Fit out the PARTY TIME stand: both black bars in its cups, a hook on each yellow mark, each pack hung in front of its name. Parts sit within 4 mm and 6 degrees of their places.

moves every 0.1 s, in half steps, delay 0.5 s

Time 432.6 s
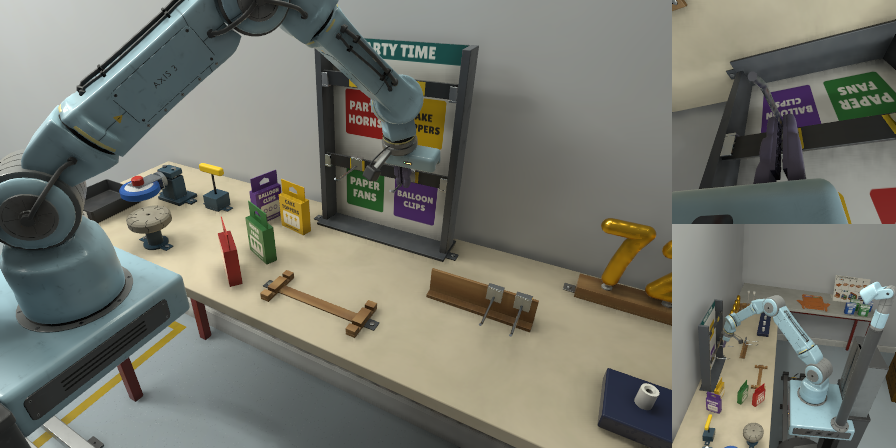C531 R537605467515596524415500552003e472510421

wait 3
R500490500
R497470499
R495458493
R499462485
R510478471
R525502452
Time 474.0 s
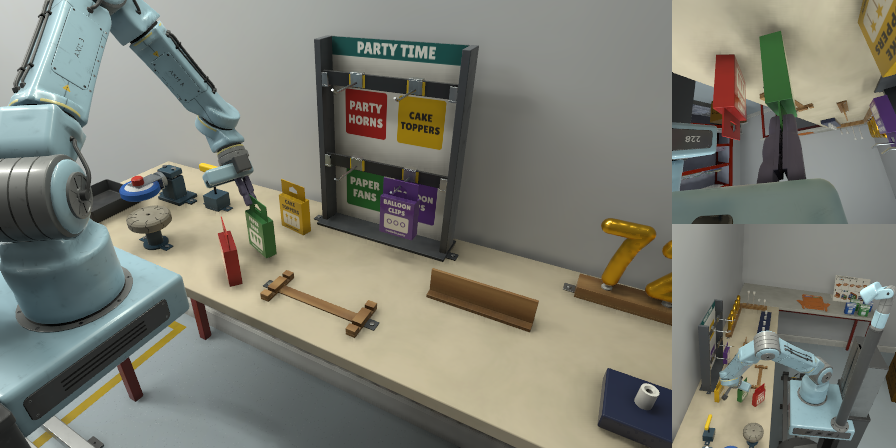C531 R453615471536581454579500561001e394508470

R597478474501472497500e553486482
R594480478501474497500
R582484491501478497500
R569492506501484497500
R548500520502492499500
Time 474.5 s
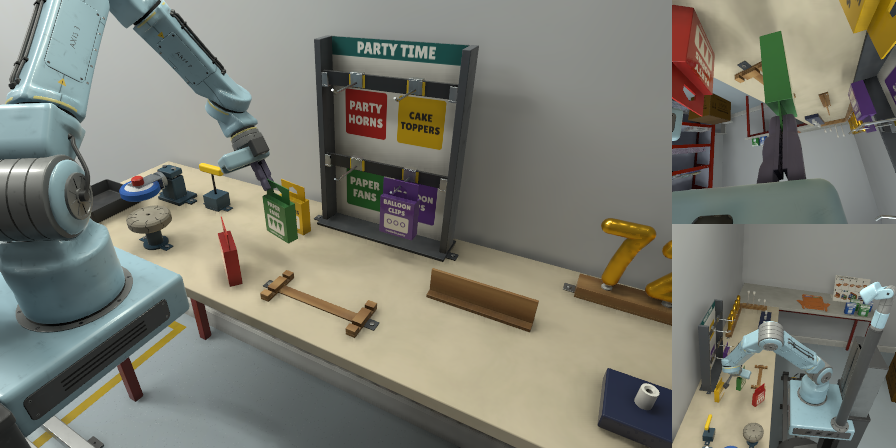C531 R470606467543581461569498573001e401502465

R531504527500496500500
R516502520
hold
hold
hold
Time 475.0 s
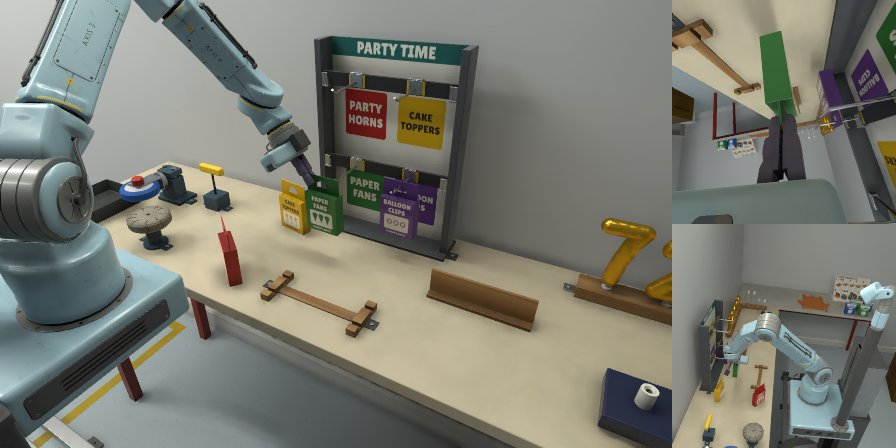C531 R490603467551581470555496583001e413502462

hold
hold
hold
R505502513502500499500
R512504526
R515508529
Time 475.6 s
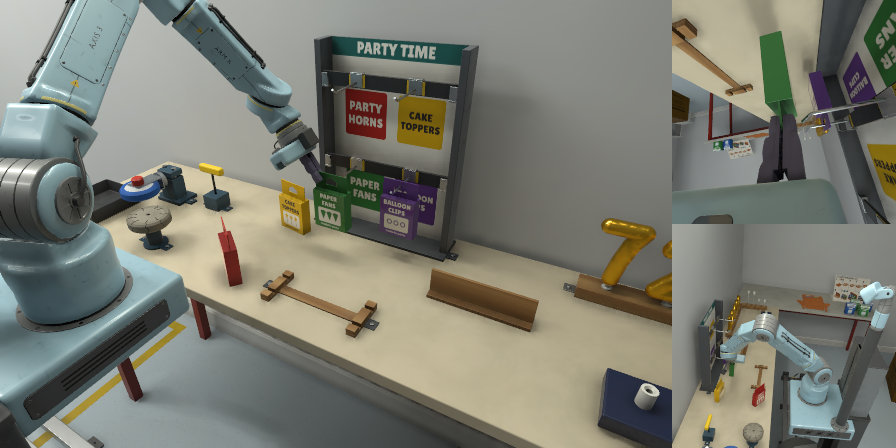C531 R492603469551581470555496584001e415503463

R516510526
R516510526
R519510527
R520506531
R521502533
R517504528
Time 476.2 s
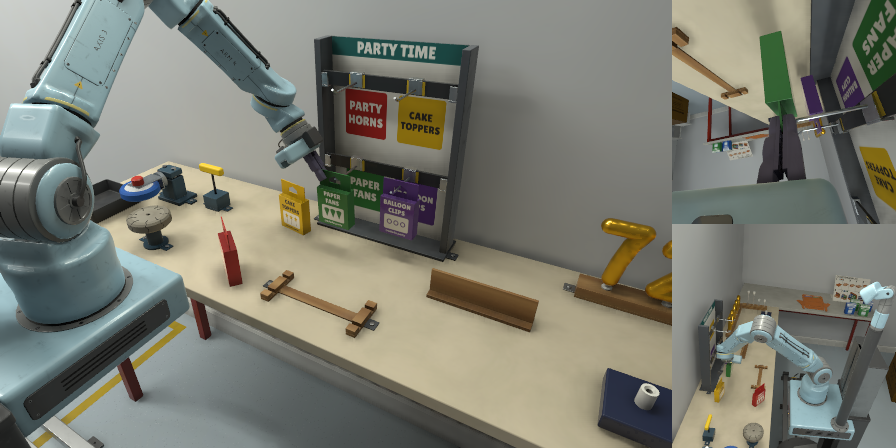C531 R495605475551581471555495584001e417506465

R511508519
R506506511
hold
hold
hold
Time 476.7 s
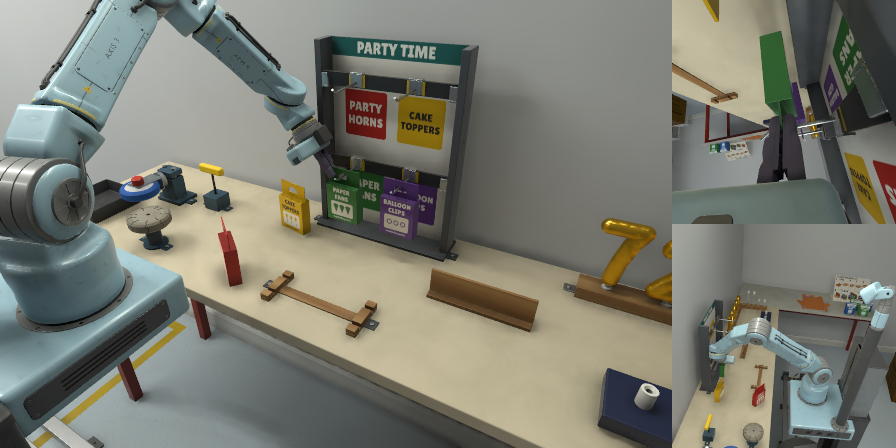C531 R500606483551581471555495584001e421511468

hold
hold
hold
R500500500500500500512
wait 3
R498494505
R492486512
